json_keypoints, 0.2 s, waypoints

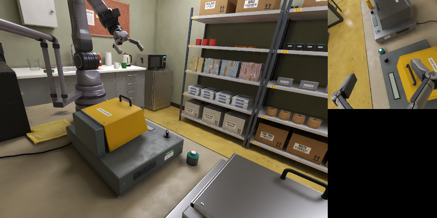R 273 -210 411, 60 -52 -60, -72 -69 -13, 92. Camera 383 -883 436, 4 93 -36, 100 -2 6
{"arm": {"points": [200.2, -147.4, 483.4, 312.7, -171.5, 418.0, 232.5, -248.3, 404.0]}}

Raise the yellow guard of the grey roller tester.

{"arm": {"points": [231.0, -160.8, 444.8, 331.2, -216.1, 378.2, 230.2, -259.3, 356.4]}}
